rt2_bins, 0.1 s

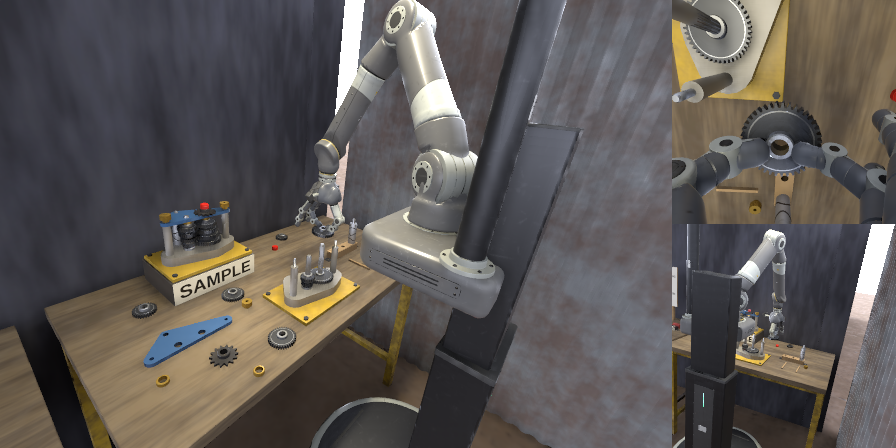R 487 -108 164, 1 0 -100, 100 3 1, 19, tips 0 -26 159, 30 94 177, 0 17 160, -30 99 175. Base. Camera -159 665 589, 56 -74 -37, -77 -63 9

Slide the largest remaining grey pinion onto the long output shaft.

0 115 144 137 128 128 128 247 128 128 128 128 128 128 128 128 128 128 126 129 128 128 128
